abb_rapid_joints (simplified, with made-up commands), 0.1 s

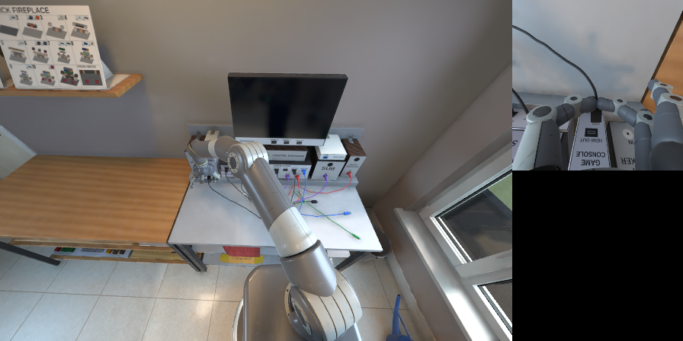R joints -24 66 21 59 -43 62 -59, 680 415 116, 11 4 -99, 0 100 4, 0, tips 0 -13 158, 30 95 176, 0 8 161, -30 95 176. Torso joints 812. Base. Camera 20 154 921, 68 -3 -74, -4 -100 0
MoveAbsJ [-24.2,65.5,20.9,59.4,-42.7,61.7,-59.0], v10, fine, tool0;
g_MoveTo 0.0;
Set_thumb [0.0,-12.8,158.1];
Set_index [30.3,94.9,176.5];
Set_middle [0.0,8.1,160.5];
Set_ring [-30.3,94.9,176.5];
Set_torso [812.2];
Set_base [0.0,0.0,0.0];

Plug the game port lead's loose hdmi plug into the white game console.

MoveAbsJ [-25.0,68.0,19.5,54.5,-42.7,63.2,-57.5], v200, fine, tool0;
Set_thumb [0.0,0.0,149.8];
Set_index [30.3,94.5,176.6];
Set_middle [0.0,-13.0,146.0];
Set_ring [-30.3,95.6,176.0];
Set_base [0.1,0.0,0.0];
